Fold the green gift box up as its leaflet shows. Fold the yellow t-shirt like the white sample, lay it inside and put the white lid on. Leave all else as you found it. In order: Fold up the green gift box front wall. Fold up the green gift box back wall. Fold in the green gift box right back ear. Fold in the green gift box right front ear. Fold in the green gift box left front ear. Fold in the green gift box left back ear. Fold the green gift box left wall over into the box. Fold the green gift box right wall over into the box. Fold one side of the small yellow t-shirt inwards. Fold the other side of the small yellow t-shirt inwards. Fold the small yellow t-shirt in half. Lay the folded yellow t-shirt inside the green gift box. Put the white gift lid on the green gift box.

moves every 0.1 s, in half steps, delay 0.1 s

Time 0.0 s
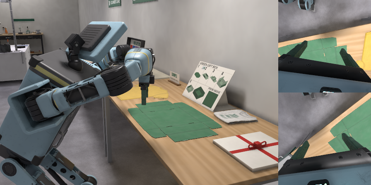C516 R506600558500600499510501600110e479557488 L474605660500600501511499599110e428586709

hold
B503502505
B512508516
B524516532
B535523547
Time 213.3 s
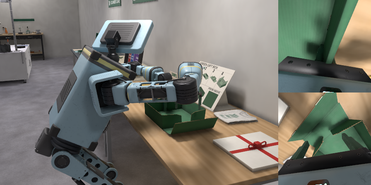C516 R563622590500600500401500516110e547575516 L539651667500600501468499595009e488592724

R506502504500468500500
R506502504500468500500
R504504505500468500500
R503506503500470500500e501498502
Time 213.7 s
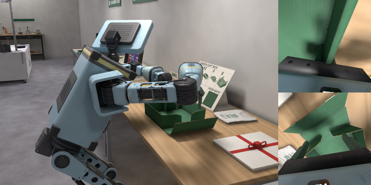C516 R564623591500600500400500491110e547576517 L539651667500600501468499595009e488592724

R505510502500470500500
R505528502500478500500
R503550503500488500500
R503568501
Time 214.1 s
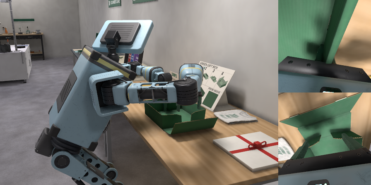C516 R565626592500600500405500470110e548577517 L539651667500600501468499595009e488592724

R502576499
R500574500e500528496
R500564500e501522502
R502550499
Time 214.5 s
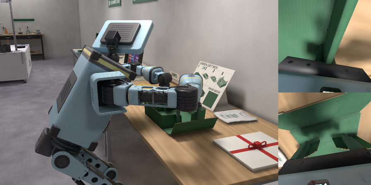C516 R565641592500600500405500468110e548584517 L539651667500600501468499595009e488592724

R503536501
R500522500 L496520501
R502506499
hold
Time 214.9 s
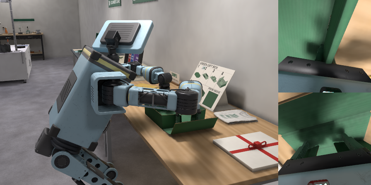C516 R565649592500600500405500468110e548588517 L539651667500600501468499595009e488592724

hold
R499500509
R496500518
R491502529
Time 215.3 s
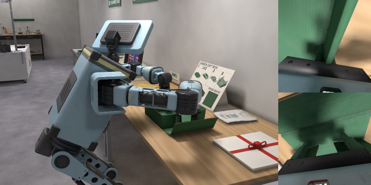C516 R565649593500600500405500468110e548588518 L539651667500600501468499595009e488592724

R489502534
R488502536 L496518501
R490500536
R490500536
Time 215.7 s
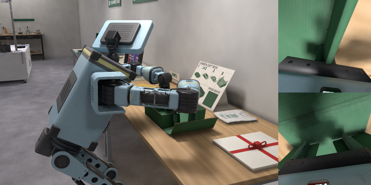C516 R562649600500600500405500468110e550589524 L539651667500600501468499595009e488592724

R488502536e507496530
R488502536
R488500536
R488500536
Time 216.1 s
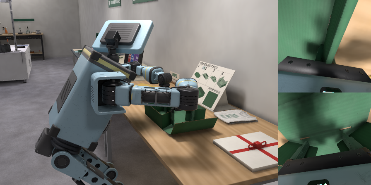C516 R559649608500600500405500468110e551588531 L539651667500600501468499595009e488592724

R488502536
R489502534
R491500529
R493500522
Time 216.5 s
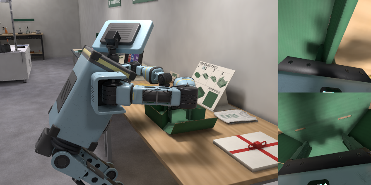C516 R557649617501600500405501468110e552589540 L539651667500600501468499595009e488592724

R495502517
hold
hold
hold
